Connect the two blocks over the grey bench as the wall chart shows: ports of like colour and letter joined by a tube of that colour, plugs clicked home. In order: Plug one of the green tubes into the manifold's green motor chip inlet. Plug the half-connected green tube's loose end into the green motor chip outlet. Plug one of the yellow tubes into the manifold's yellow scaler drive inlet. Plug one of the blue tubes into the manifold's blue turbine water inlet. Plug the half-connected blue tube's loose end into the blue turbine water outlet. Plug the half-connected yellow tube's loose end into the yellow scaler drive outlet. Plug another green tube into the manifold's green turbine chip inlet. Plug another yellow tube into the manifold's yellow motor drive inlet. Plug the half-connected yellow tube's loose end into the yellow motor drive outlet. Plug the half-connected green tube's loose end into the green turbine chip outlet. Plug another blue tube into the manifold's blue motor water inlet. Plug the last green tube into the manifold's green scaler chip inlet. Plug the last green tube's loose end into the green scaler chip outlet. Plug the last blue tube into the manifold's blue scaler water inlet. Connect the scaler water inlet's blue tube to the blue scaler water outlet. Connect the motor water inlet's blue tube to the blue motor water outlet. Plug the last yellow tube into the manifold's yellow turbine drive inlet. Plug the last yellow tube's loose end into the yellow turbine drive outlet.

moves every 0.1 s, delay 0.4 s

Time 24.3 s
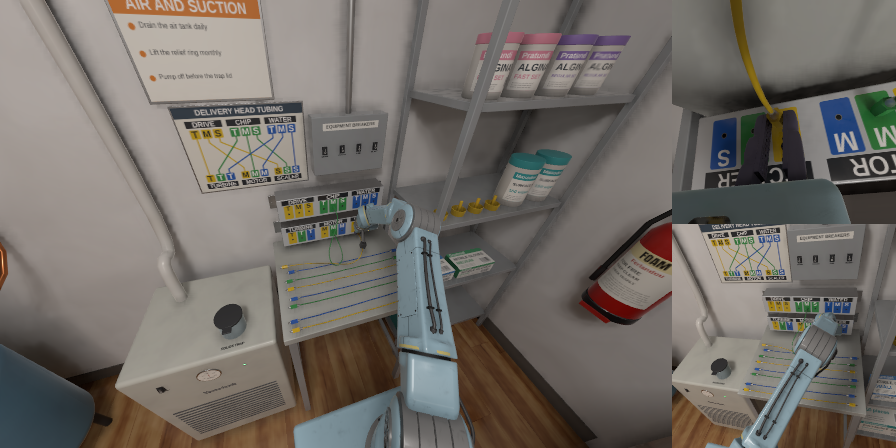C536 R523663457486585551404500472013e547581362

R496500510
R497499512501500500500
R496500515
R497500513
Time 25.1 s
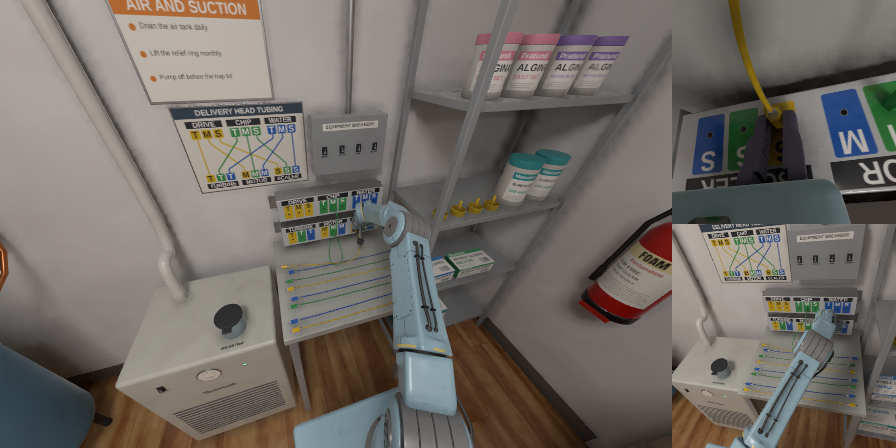C536 R521663464486586550404500472014e544590365

hold
hold
hold
hold
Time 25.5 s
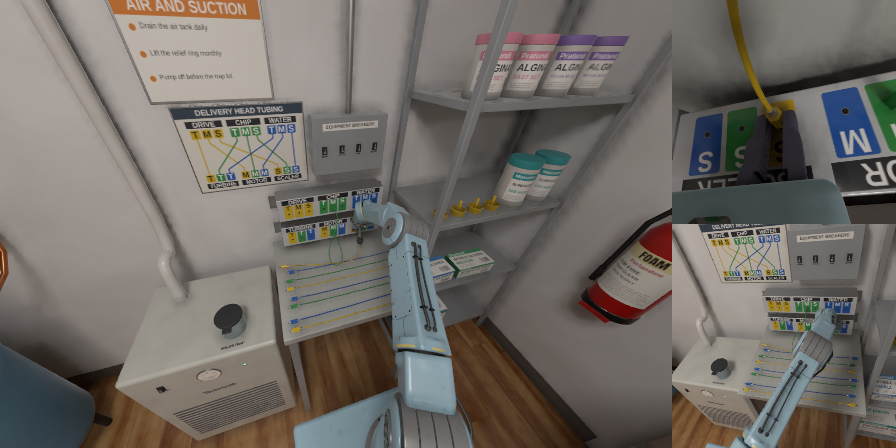C536 R521663465486586549404500473013e543590366

hold
hold
hold
hold
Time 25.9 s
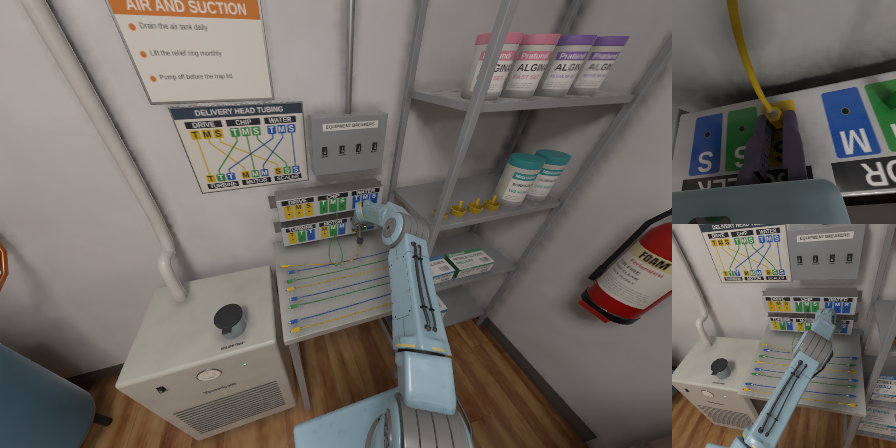C536 R521663465486586549404500473013e543590366

hold
hold
hold
hold
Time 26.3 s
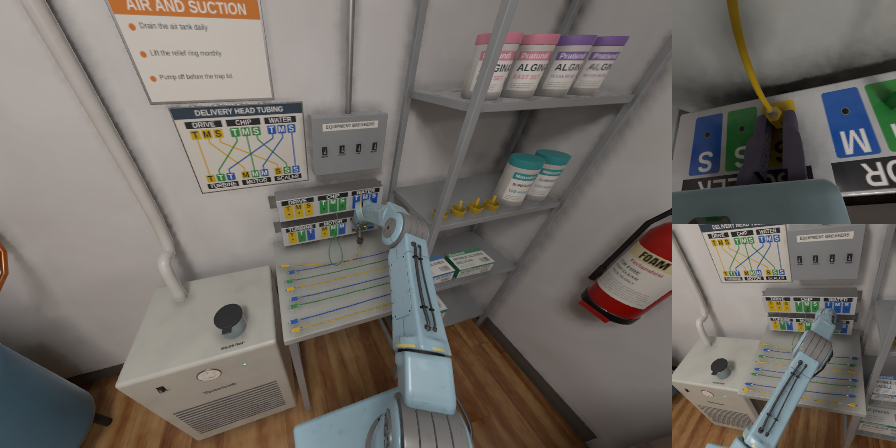C536 R521663465486586549404500473013e543590366

hold
hold
hold
hold
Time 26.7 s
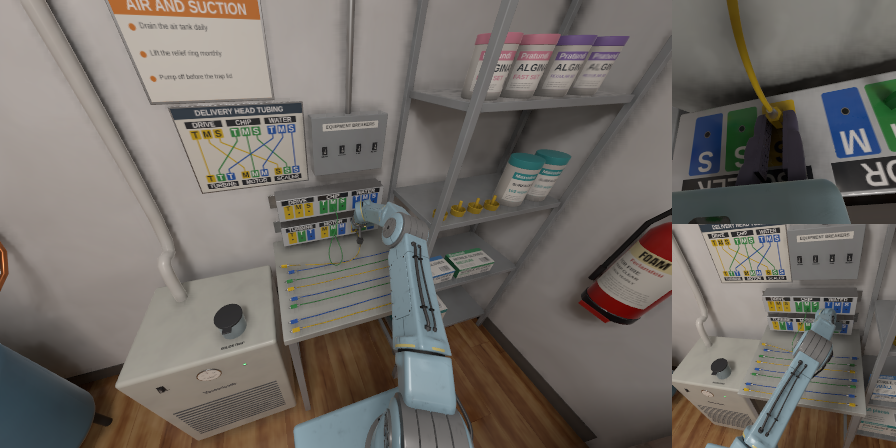C536 R521663465486586549404500473013e544590366

hold
hold
hold
hold
